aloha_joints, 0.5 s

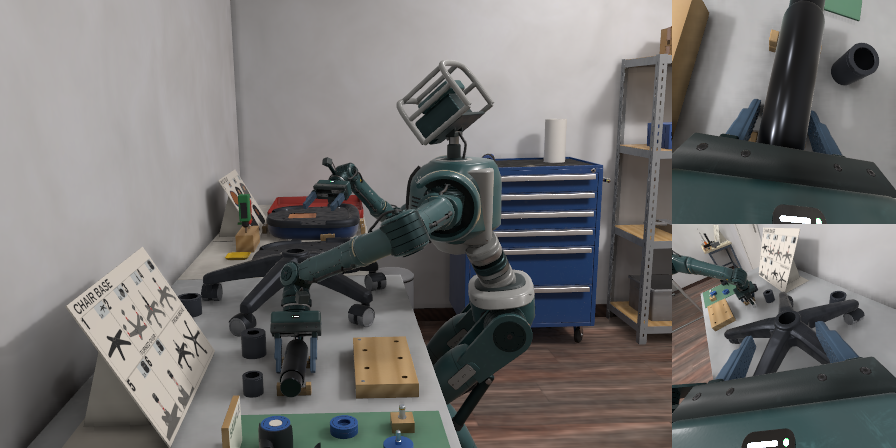R joints 43 39 -24 121 -89 67 -17, 434 -59 1007, 25 89 -37, 96 -27 1, 84. L joints 97 80 -122 103 -123 87 131, 358 560 756, -11 57 -82, 98 19 0, 63. Torso joints 278. Base. Camera 13 1789 1326, 19 -96 -20, -98 -19 -3
[1.702, 1.392, -2.136, 1.789, -2.148, 1.522, 2.292, 0.57, 0.759, 0.679, -0.419, 2.119, -1.558, 1.165, -0.291, 0.77, 0.278, 0.000, 0.000, 0.000]

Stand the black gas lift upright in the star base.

[1.719, 1.408, -2.121, 1.803, -2.140, 1.546, 2.271, 0.36, 0.757, 0.680, -0.417, 2.121, -1.556, 1.165, -0.291, 0.77, 0.279, 0.000, 0.000, 0.000]
